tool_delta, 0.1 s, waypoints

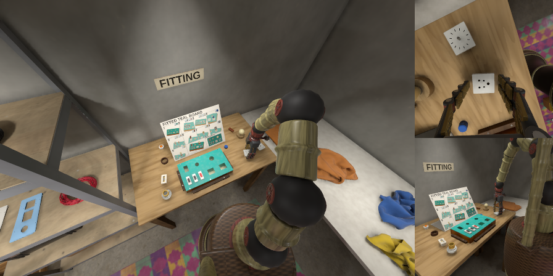R 299 872 521, 0 100 0, 7 0 -100, 74. Base. Camera 908, 0 80 60, 100 0 0

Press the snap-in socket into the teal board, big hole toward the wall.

R500499500500500500467 B500501500
